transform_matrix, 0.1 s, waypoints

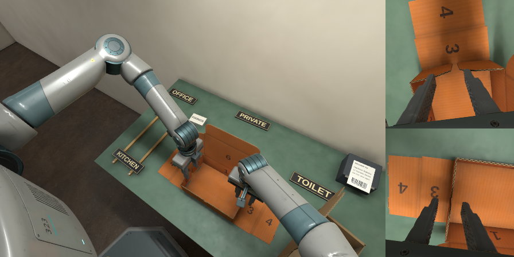R 561 -227 95, 0 0 -100, -17 99 0, 42. L 506 6 80, -4 -1 -100, 99 16 -4, 51. Base. Camera 286 -339 946, 35 46 -81, 71 -70 -9
right matrix: -0.986 -0.166 0.003 0.561 -0.166 0.986 0.004 -0.227 -0.004 0.003 -1.000 0.095; gripper: 0.042
left matrix: -0.163 0.986 -0.043 0.506 0.987 0.163 -0.009 0.006 -0.002 -0.044 -0.999 0.080; gripper: 0.051
base: 0.000 0.000 0.000

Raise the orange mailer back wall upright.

right matrix: -0.983 -0.181 0.002 0.562 -0.181 0.983 0.004 -0.227 -0.003 0.003 -1.000 0.094
left matrix: -0.165 0.986 -0.038 0.506 0.986 0.164 -0.011 0.008 -0.004 -0.039 -0.999 0.073; gripper: 0.052
